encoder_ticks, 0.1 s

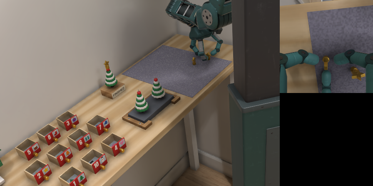R joints -20 18 68 -43 -105 -83, 422 42 860, -16 -11 -98, -10 99 -10, 32, tips 0 -24 136, 21 12 136, -21 12 137. Torso joints 813. Base. Camera -827 353 1592, 83 -1 -55, -13 -98 -17
1816,2250,2824,1560,856,1106,32,0,-24,136,21,12,136,-21,12,137,813,0,0,2048

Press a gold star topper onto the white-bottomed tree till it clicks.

1815,2247,2819,1561,869,1111,32,0,-24,136,21,13,136,-21,12,137,813,0,0,2048
